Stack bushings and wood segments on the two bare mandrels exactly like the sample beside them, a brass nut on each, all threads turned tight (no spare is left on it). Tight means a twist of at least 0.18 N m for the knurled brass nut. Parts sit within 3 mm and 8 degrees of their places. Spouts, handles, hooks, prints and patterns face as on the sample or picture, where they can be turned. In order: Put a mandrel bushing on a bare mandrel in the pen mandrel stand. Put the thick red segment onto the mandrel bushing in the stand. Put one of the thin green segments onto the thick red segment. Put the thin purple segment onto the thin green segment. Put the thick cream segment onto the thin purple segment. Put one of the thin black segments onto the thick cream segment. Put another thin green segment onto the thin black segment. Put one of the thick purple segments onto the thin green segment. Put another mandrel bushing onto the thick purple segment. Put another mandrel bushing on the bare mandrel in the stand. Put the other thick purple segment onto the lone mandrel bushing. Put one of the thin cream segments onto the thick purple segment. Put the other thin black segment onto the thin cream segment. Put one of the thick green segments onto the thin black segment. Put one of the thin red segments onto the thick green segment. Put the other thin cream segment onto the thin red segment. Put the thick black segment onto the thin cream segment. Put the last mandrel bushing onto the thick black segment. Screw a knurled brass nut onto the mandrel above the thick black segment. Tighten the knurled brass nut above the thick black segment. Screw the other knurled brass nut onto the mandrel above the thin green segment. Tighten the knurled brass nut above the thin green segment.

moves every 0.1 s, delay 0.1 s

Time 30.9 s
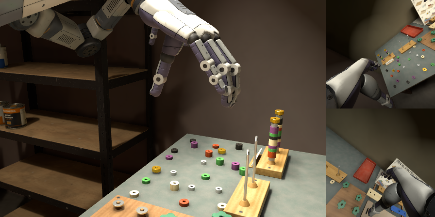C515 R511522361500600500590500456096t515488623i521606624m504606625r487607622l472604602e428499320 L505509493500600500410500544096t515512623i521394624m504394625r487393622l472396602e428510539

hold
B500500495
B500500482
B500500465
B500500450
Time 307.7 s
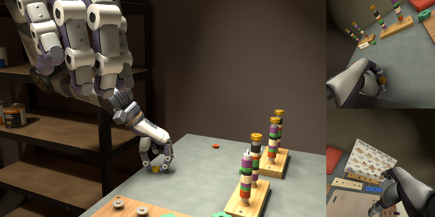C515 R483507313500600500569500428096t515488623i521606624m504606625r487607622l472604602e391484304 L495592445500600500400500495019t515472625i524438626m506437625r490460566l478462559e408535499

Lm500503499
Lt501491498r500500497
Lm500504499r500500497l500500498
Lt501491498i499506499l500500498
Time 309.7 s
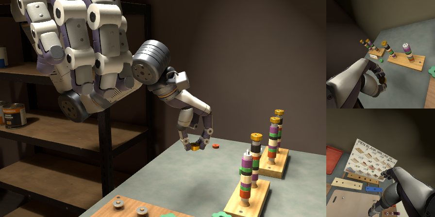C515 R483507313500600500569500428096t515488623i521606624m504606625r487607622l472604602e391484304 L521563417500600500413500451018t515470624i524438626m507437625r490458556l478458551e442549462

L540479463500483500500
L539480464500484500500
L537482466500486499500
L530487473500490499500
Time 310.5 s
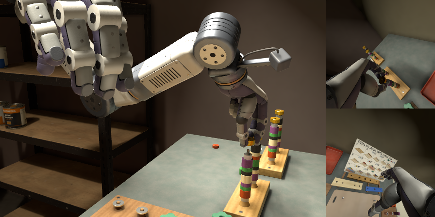C515 R483507313500600500569500428096t515488623i521606624m504606625r487607622l472604602e390484304 L544553395500600500432500427018t515470624i524438626m507437625r490458556l478458551e467535427

hold
hold
hold
L500503500
L500506500
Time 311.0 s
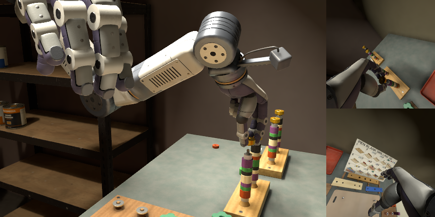C515 R483507313500600500569500428096t515488623i521606624m504606625r487607622l472604602e391484304 L544553395500600500432500427018t515470624i524438626m507437625r490458556l478458551e467535427

L500507500
L500505500
L500504500
L500504500
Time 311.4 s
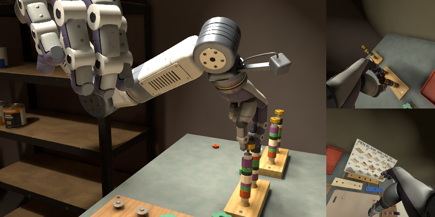C515 R483507313500600500569500428096t515488623i521606624m504606625r487607622l472604602e391484304 L544555395500600500432500427018t515470624i524438626m507437625r490458556l478458551e466536427

L500504500
L500504500
L500503500
L500502500
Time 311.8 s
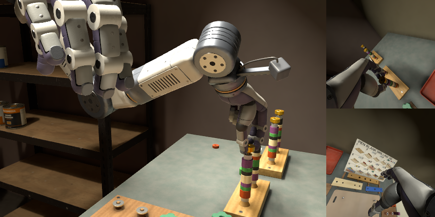C515 R483507314500600500569500428096t515488623i521606624m504606625r487607622l472604602e391484304 L544557396500600500432500427018t515470624i524438626m507437625r490458556l478458551e466536427

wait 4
L500501499
hold
hold
L500501500500508500500
L500501500500518500500e498506520
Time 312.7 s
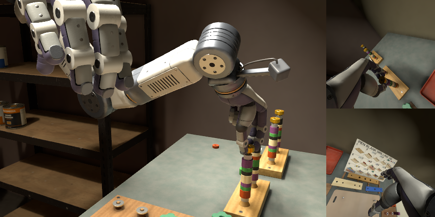C515 R483507314500600500569500428096t515488623i521606624m504606625r487607622l472604602e391484304 L544557395500600500431500427018t515470624i524438626m507437625r490458556l478458551e466536427

L500501500500534500500
L500501500500547500500
L500501500500555500500
L500501500500558500500e501498558
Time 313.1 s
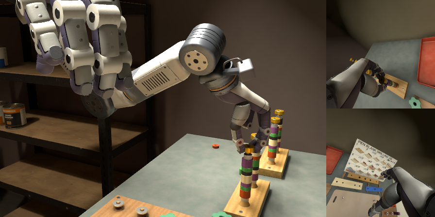C515 R483507314500600500569500428096t515488623i521606624m504606625r487607622l472604602e391484304 L544557396500600500405500469018t515470624i524438626m507437625r490458556l478458551e465539439

L500501500500559500500
L500501500499559500500
L500501500499558500500t500491498r500499500
L500501501499558501500
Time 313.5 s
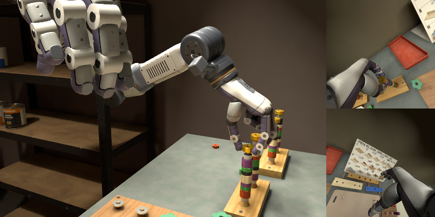C515 R483507314500600500569500428096t515488623i521606624m504606625r487607622l472604602e391484304 L544557396500600501411500546018t515470624i524438626m506437625r490458556l478458551e466536460

L500501501499557501500e521475517
L500501501499558501500
L500501500499557500500
L500501501500558500500
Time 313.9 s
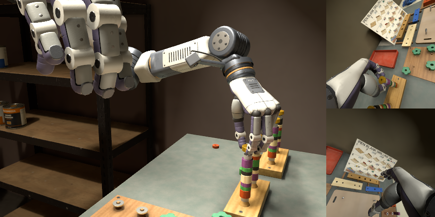C515 R483507313500600500569500428096t515488623i521606624m504606625r487607622l472604602e390484304 L544557396500600500469499595018t515470624i524438626m506437625r490457556l478458551e475527468

L500501501500558500500
L500501500500559500500
L501501500500558500500
L501501500500556500500
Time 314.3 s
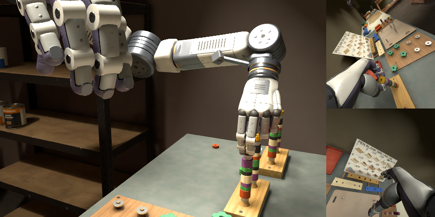C515 R483507313500600500569500428096t515488623i521606624m504606625r487607622l472604602e390484304 L544557396500600500546500589018t515470624i524438625m506437625r490457556l478458551e486516456

L500501500500543500500
L500500500500529500500
L500501501500515500500
hold
